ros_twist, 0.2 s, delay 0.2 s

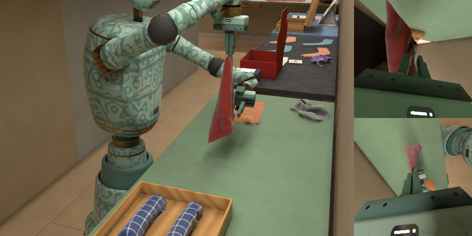R 503 -144 1203, 1 0 -100, -98 17 -1, 2. L 528 -124 966, -2 -95 -31, 100 -2 1, 22. Base. Camera 805 -1503 1512, -32 87 -38, 94 34 0

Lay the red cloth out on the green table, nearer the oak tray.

right_twist: {linear: {x: 0.000, y: 0.000, z: 0.000}, angular: {x: 0.00, y: 0.00, z: 0.00}}
right_gripper: {position: 0.002}
left_twist: {linear: {x: 0.002, y: 0.000, z: -0.010}, angular: {x: 0.00, y: 0.00, z: 0.00}}
left_gripper: {position: 0.022}
cmd_vel: {linear: {x: 0.000, y: 0.000}, angular: {z: 0.00}}
